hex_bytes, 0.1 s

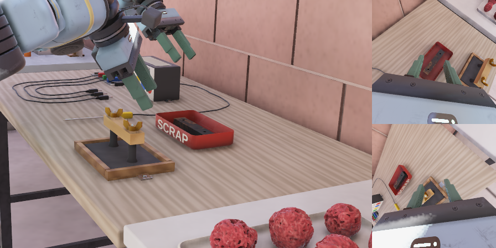R -59 238 1021, 47 84 28, -5 35 -94, 50. L 2 230 1396, 58 71 -40, -57 0 -82, 50. Base. Camera 415, 1 28 96, 100 -4 0

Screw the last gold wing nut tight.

8438567D086B8387968AB8008008008008008008B0800800800
